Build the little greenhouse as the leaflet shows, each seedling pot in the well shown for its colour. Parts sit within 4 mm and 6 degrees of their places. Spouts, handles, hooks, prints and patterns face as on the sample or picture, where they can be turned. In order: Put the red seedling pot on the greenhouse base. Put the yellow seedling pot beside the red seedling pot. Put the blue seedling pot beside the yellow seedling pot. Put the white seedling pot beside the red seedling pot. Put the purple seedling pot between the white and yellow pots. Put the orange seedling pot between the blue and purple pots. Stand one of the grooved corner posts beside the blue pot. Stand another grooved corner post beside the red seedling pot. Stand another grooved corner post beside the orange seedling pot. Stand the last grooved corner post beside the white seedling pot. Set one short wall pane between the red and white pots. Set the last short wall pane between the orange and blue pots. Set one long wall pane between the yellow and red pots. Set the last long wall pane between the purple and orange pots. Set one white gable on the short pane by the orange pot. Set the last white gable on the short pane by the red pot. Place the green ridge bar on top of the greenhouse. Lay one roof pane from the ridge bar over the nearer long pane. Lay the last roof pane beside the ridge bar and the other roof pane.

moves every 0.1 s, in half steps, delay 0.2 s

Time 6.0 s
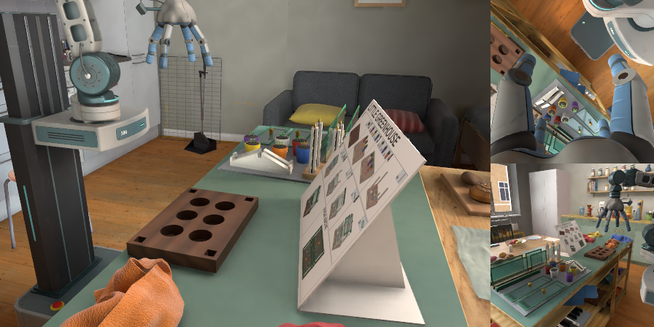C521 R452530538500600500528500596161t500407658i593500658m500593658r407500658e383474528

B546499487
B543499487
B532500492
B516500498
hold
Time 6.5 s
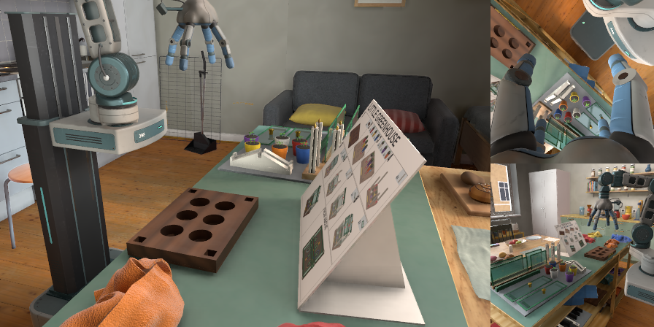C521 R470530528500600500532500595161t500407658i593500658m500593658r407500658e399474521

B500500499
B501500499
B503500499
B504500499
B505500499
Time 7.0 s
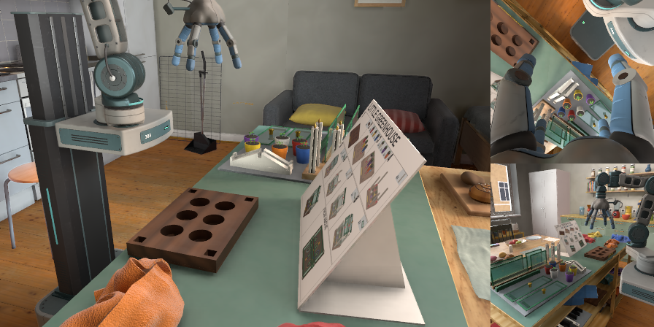C521 R473530526500600500533500594161t500407658i593500658m500593658r407500658e403474520

B506500499
B506500499
B507500498
B508500498
B509500497
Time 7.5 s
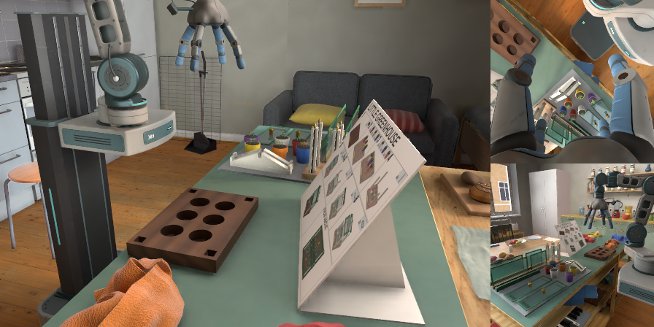C521 R476530525500600500533500594161t500407658i593500658m500593658r407500658e406474519

B509500497
B509500497
B510500497
B510500497
B510500497
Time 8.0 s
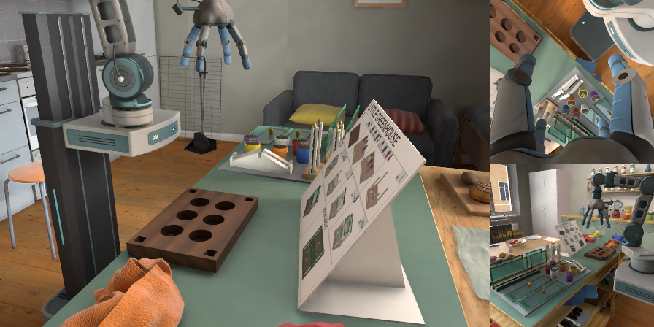C521 R480530522500600500534500594161t500407658i593500658m500593658r407500658e410474517

B511500497
B511500497
B511500497
B510500497
B510500497
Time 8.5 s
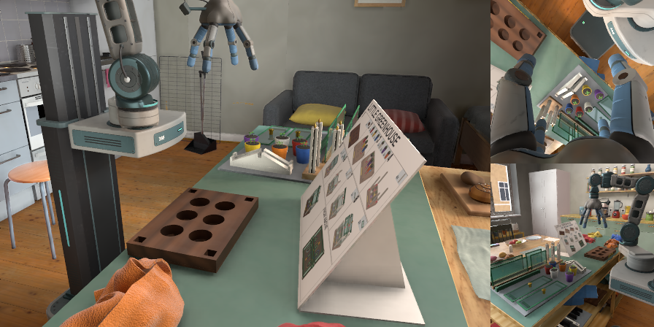C521 R485530519500600500535500594161t500407658i593500658m500593658r407500658e415474515

B510500498
B510500498
B510500498
B509500497
B509500497
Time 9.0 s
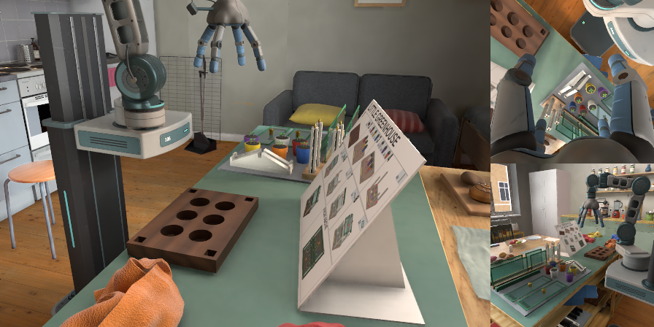C521 R490530517500600500536500593161t500407658i593500658m500593658r407500658e420474513

B508500498
B507500498
B506500498
B506500499
B505500499
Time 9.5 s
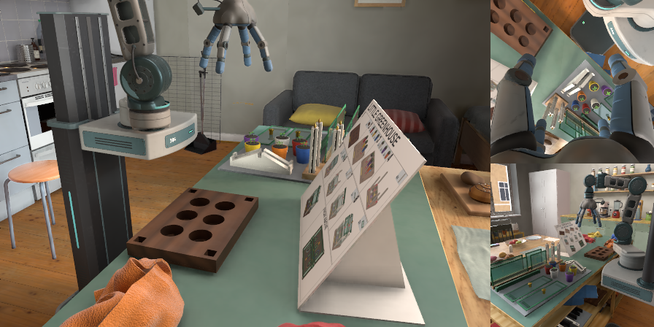C521 R494530514500600500537500593161t500407658i593500658m500593658r407500658e423474511

B504500499
B503500499
B502500500
B502500500
hold
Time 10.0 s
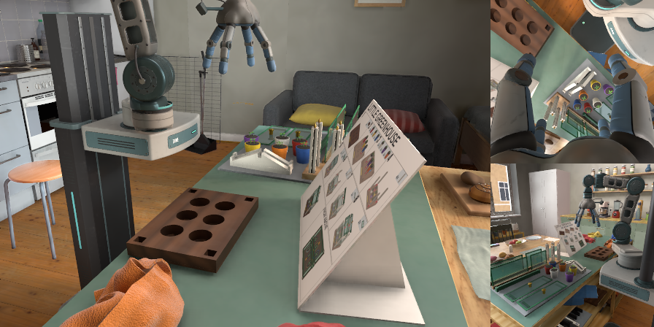C521 R496530513500600500537500593161t500407658i593500658m500593658r407500658e426474510

hold
hold
hold
hold
hold
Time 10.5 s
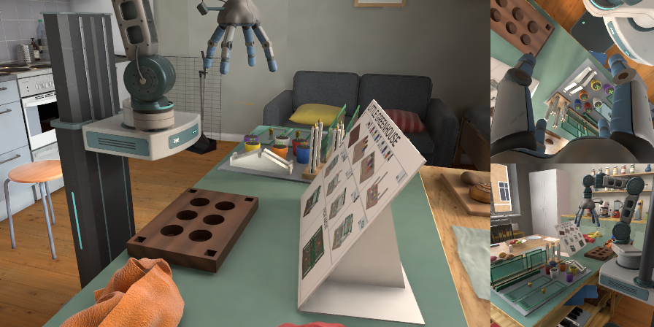C521 R496530513500600500537500593161t500407658i593500658m500593658r407500658e426474510

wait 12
R508506509t500502500i498500500m500498500r502500500e504508518
R517514520500502500500t500512500i488500500m500488500r512500500e510514534
R527520535500504500500e516516542
R527520537500506500500t500511500i489500500m500489500r511500500e522510531
R528522536500508500500t500511499i490500499m500490499r510500499e526504519
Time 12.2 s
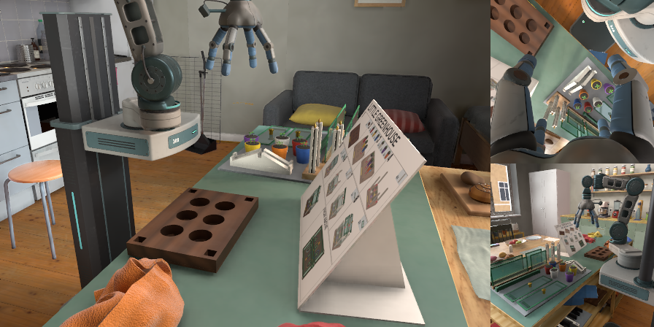C521 R498532514500600500538500593160t500411658i590500658m500590658r410500658e427475513

R530524534500508500500t500511500i489500500m500489500r511500500e527498510
R532526534500506500500t500511500i489500500m500489500r511500500
R532528534498508499500t500512500i489500500m500489500r511500500
R531528533498508499500t500511500i489500500m500489500r511500500
R531526533500508500500t500511500i489500500m500489500r511500500
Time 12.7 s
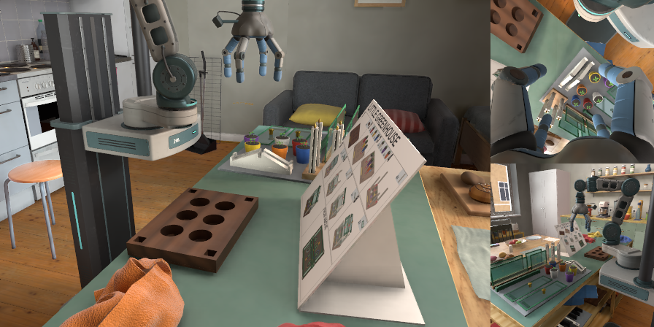C521 R506538524500600500543500590124t500429658i572500658m500572658r428500658e434476518

R532526531501510498500t500512500i489500500m500489500r511500500
R535528530501510498500t500512500i489500500m500489500r511500500
R534528532500508500500t500512500i488500500m500488500r512500500
R533528529500510500500t500505500i488500500m500488500r512500500
R533528529501510498500t500504500i495500500m500495500r505500500
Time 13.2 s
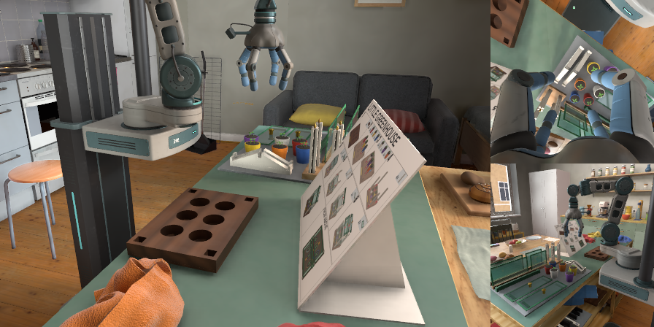C521 R514546532500600500551500586090t500448658i556500658m500556658r444500658e443474520

R533528529501510498500t500501500
R533528529501510498500t500507499i492500498m500492498r508500498
R534530528500510500500t500501499i498500499m500498499r502500499
R533530526500508500500t500505499i491500498m500491498r509500498
R534530528500508500500t500498501i501500501m500501501r499500501
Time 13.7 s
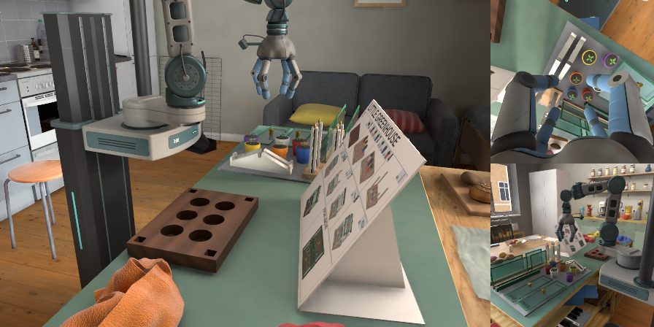C521 R523553540500600500558500581072t500456658i547500658m500547658r453500658e454473525

R534530525500508497500t500498501
R535532523500508497500i503500501m500503501r497500501
R533534519501508498500
R533536519500508500500
R532538514500506500500
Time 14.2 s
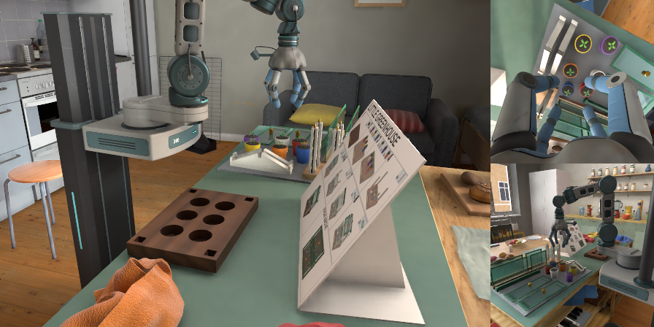C521 R531560546500600500564501577068t500456658i543500658m500543658r457500658e466473530

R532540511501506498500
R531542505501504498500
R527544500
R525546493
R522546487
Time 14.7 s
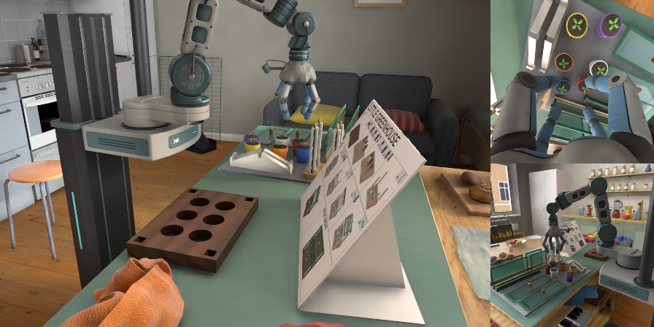C521 R541572550500600500569500573070t500456658i544500658m500544658r456500658e478475534

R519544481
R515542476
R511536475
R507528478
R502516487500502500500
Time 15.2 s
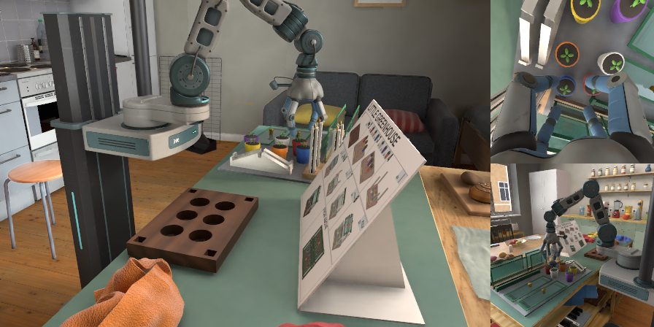C521 R546584546500600500569500573070t500456658i544500658m500544658r456500658e487479535

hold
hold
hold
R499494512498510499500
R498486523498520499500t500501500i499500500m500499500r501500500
